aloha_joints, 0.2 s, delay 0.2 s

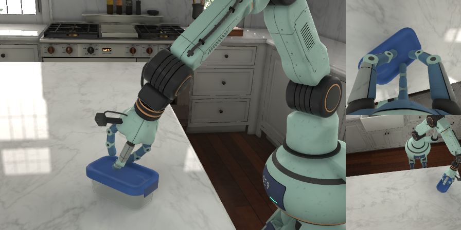R joints -28 24 94 -42 51 157, 535 158 1019, 36 -33 -87, -28 -93 24, 30, tips 0 -25 148, 18 11 146, -20 11 147. Torso joints 268. Camera 571 919 1421, -19 -91 -36, -98 18 4
[-0.492, 0.424, 1.649, -0.729, 0.894, 2.748, 0.21, 0.000, -0.025, 0.148, 0.018, 0.011, 0.146, -0.020, 0.011, 0.147, 0.268]

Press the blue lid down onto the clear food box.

[-0.498, 0.378, 1.652, -0.708, 0.928, 2.714, 0.48, 0.000, -0.046, 0.147, 0.039, 0.023, 0.146, -0.040, 0.023, 0.147, 0.268]
